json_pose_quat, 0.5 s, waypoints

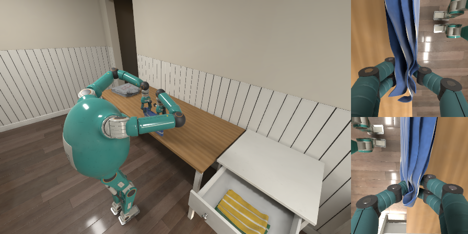R 414 -105 1009, 0 -1 -100, 100 9 0, 0, tips 0 -7 143, 12 10 145, -12 10 146. L 416 99 1010, 0 -1 -100, -100 8 0, 0, tips 0 8 145, 12 -8 146, -12 -9 145. Base. Camera -238 -876 1666, 62 58 -52, 70 -71 5
{"right": {"position": [0.414, -0.105, 1.009], "rotation": [0.004, 0.676, 0.737, -0.003], "gripper": 0.000, "thumb": [0.000, -0.007, 0.143], "index": [0.012, 0.010, 0.145], "middle": [-0.012, 0.010, 0.146]}, "left": {"position": [0.416, 0.099, 1.010], "rotation": [0.005, 0.677, -0.736, 0.004], "gripper": 0.000, "thumb": [0.000, 0.008, 0.145], "index": [0.012, -0.008, 0.146], "middle": [-0.012, -0.009, 0.145]}, "base": [0.000, 0.000, 0.000]}

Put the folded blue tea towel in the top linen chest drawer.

{"right": {"thumb": [0.000, 0.002, 0.138], "index": [0.012, 0.001, 0.142], "middle": [-0.012, 0.000, 0.142]}, "left": {"position": [0.416, 0.098, 1.011], "rotation": [0.005, 0.677, -0.736, 0.003], "thumb": [0.000, -0.004, 0.138], "index": [0.012, 0.003, 0.142], "middle": [-0.012, -0.002, 0.142]}, "base": [-0.022, -0.084, 0.000]}
